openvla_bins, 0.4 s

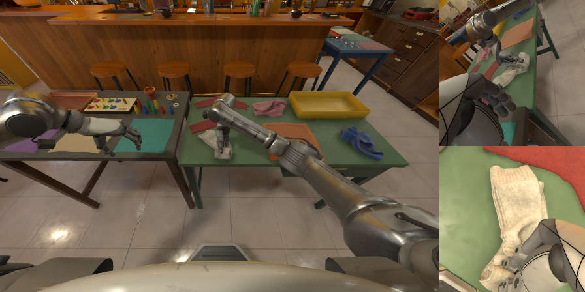R 9 19 730, 1 99 12, -1 -12 99, 2, tips 16 36 136, 26 54 136, 7 55 136, -11 52 131. L -342 13 529, 0 64 77, -87 38 -32, 69, tips 12 -8 134, 25 -94 135, 7 -93 135, -11 -94 131. Base. Head 0 50. Camera 1415, 0 -64 -77

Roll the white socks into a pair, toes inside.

127 128 133 101 128 130 0 128 128 128 128 128 128 128 128 128 128 128 128 128 128 128 128 128 128 170 128 128 128 128 128 128 128 128 128 128 128 128 128 128 128 128 128
